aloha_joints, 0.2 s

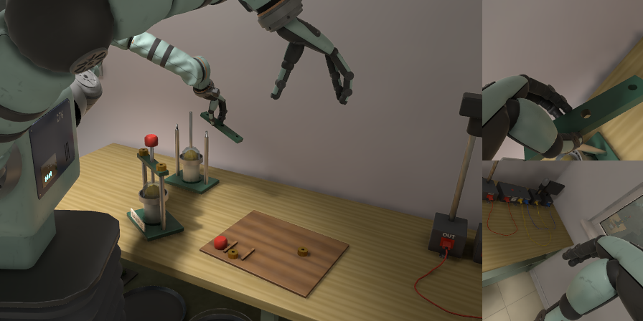R joints 128 56 -92 86 -109 92 -150, 509 -108 558, 0 0 -100, 100 0 0, 81, tips 13 -10 103, 18 89 104, 3 90 105. L joints 50 117 -72 109 83 -61 99, 348 610 278, 1 0 -100, -54 -84 0, 25, tips 12 -22 104, 19 -59 105, 5 -59 104. Torso joints 390. Base. Camera 392 -763 723, 3 92 -39, 100 -1 4
[0.868, 2.043, -1.251, 1.900, 1.445, -1.064, 1.733, 0.30, 0.012, -0.022, 0.104, 0.019, -0.059, 0.105, 0.005, -0.059, 0.104, 2.233, 0.972, -1.606, 1.506, -1.904, 1.610, -2.621, 1.00, 0.013, -0.010, 0.103, 0.018, 0.089, 0.104, 0.003, 0.090, 0.105, 0.390, 0.000, 0.000, 0.000]

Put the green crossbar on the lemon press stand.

[0.859, 2.157, -1.277, 1.859, 1.544, -0.963, 1.543, 0.12, 0.013, -0.038, 0.099, 0.019, -0.050, 0.103, 0.005, -0.052, 0.102, 2.232, 0.972, -1.606, 1.505, -1.905, 1.609, -2.621, 1.00, 0.013, -0.010, 0.103, 0.018, 0.089, 0.104, 0.003, 0.090, 0.105, 0.391, 0.000, 0.000, 0.000]
